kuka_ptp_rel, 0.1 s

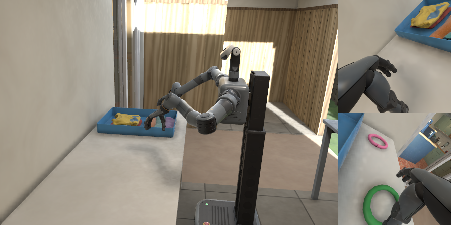R joints 52 95 -86 87 65 -25 57, 565 -619 860, 1 0 -100, 89 -46 1, 96, tips 17 -27 115, 31 121 114, 6 122 114, -20 122 111. L joints 36 75 -44 138 46 -72 61, 507 164 959, -1 0 -100, -98 19 1, 80, tips 16 1 123, 28 -95 125, 6 -95 125, -17 -95 121. Torso joints 628. Base. Camera 215 1862 1605, 12 -95 -30, -99 -13 3

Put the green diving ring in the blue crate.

R: PTP_REL {A1 -0.14, A2 -0.15, A3 -0.01, A4 -0.12, A5 -0.23, A6 0.13, A7 0.22}
R: SET_thumb({thumb_x 0.0, thumb_y -2.3, thumb_z -1.0})
R: SET_index({index_x -0.2, index_y 1.1, index_z 0.3})
R: SET_middle({middle_x 0.0, middle_y 1.4, middle_z 0.1})
L: GRIP(79.8)
